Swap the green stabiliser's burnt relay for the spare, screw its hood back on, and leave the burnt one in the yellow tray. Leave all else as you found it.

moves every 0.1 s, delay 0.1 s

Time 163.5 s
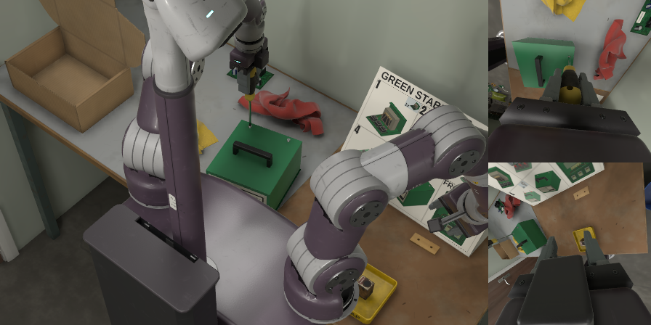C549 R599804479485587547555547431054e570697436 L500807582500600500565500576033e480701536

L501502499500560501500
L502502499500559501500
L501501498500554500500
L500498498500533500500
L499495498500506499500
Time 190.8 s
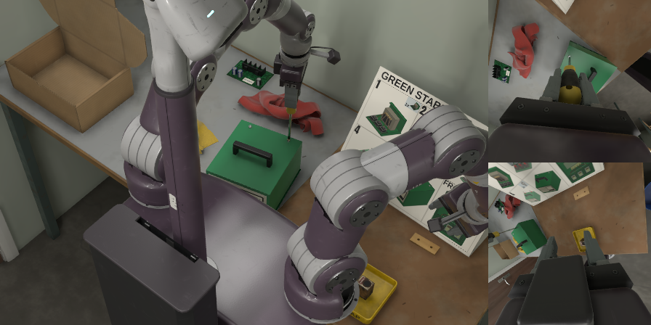C549 R599804480485587547555547431054e570697436 L526806568500600500473500404033e494701528

L499502498500547500500
L498501497500556500500
L498501498500559500500
L498501498500559501500
L498501498500559501500
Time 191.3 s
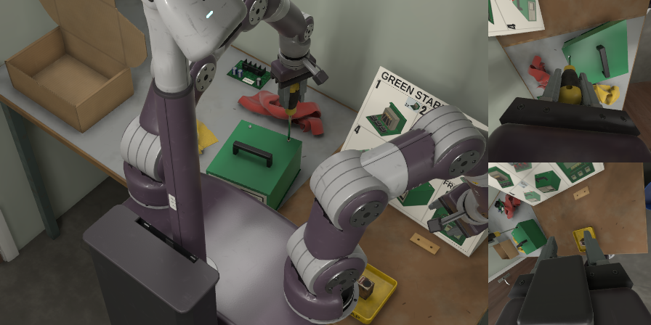C549 R599804479485587547555547431054e570697436 L525806568500600501412501453033e494701528

L498501498500559501500
L497501499500559501500
L497501499500558500500
L497501499500559500500
L498501500500559501500
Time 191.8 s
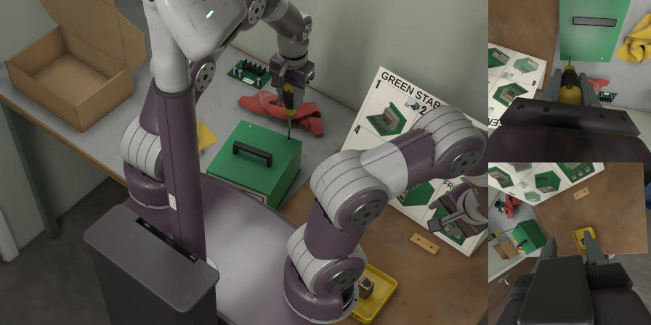C549 R599804480485587547555547431054e570697436 L524807568500600501426500567033e493701528

L499501500500559501500
L499501500500559501500
L498501500500559501500
L499501500500559500500
L499501500500559500500
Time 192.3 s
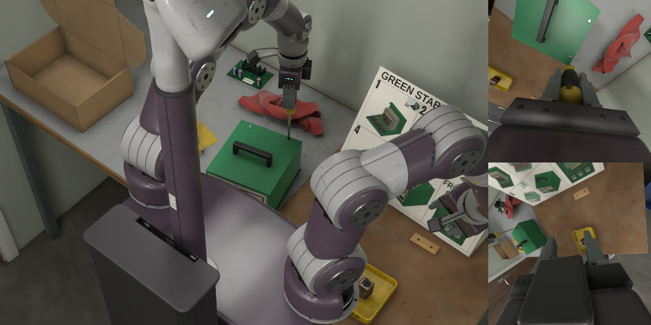C549 R599804480485587547555547431054e570697436 L524807569500600500517500599033e493701528

L499501500500558501500
L500501500500558501500
L500501500500559501500
L500501500500559500500
L500501499500559500500
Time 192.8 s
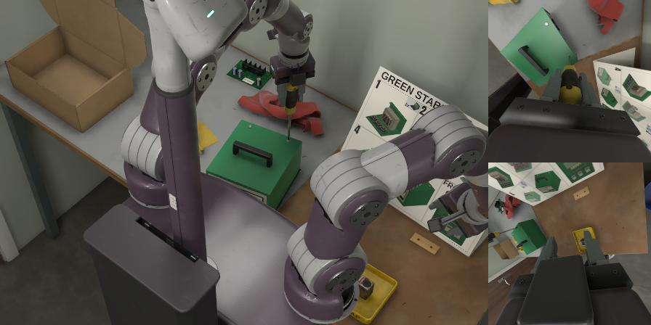C549 R599804480485587547555547431054e570697436 L525807569500600500599500516033e493702529

L500501499500554500500
L500498499500532500500
L499495499500505500500
L498494499500476500500
L497496499500453499500
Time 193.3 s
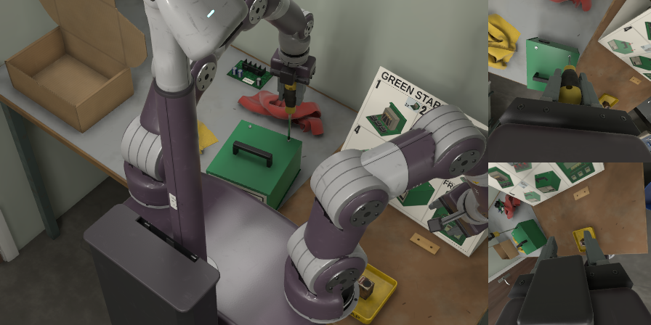C549 R599804480485587547555547431054e570697436 L525806569500600500594500465033e493701528

L497499498499444499500
L498499499499443500500
L498499499499443500500
L498499498500443500500
L498499497500442500500
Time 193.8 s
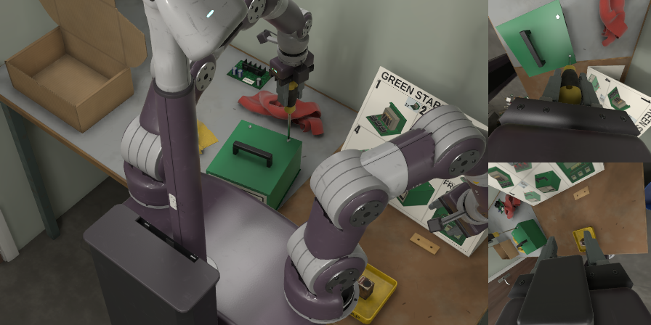C549 R599804480485587547555547431054e570697436 L524805569500600500576500565033e493701528

L499499497500443499500
L499499498500443499500
L499499498499443499500
L500499498499443499500
L500499498499442499500
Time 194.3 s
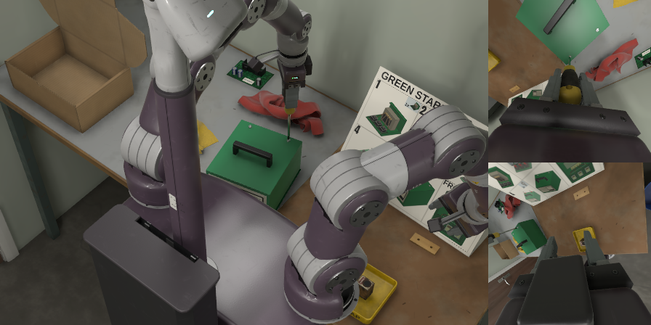C549 R599804480485587547555547431054e570697436 L524805568500600500487500599033e493700528

L501499498499442499500
L501499498500442500500
L501499499500442500500
L501498500500443499500
L500498500500443499500
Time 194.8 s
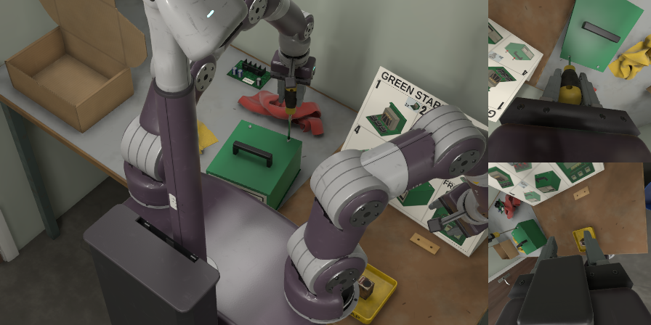C549 R599804480485587547555547431054e570697436 L525805568500600500402500522033e493700527

L500499500499442499500
L501499500499442499500
L500499501500442499500
L500499501500442499500
L499499501500446499500
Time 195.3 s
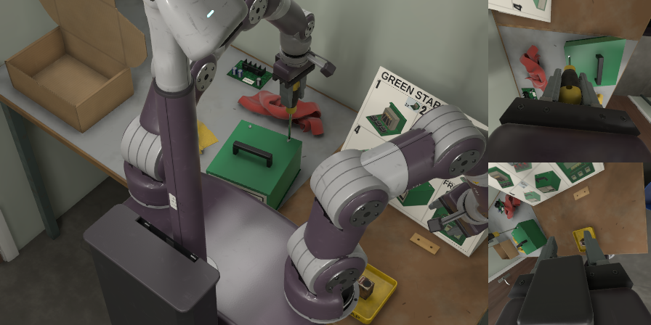C549 R599804480485587547555547431054e570697436 L526805568500600500437500422033e493701528

L499499500500467500500
hold
hold
L499499499500500500500
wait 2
L498502500
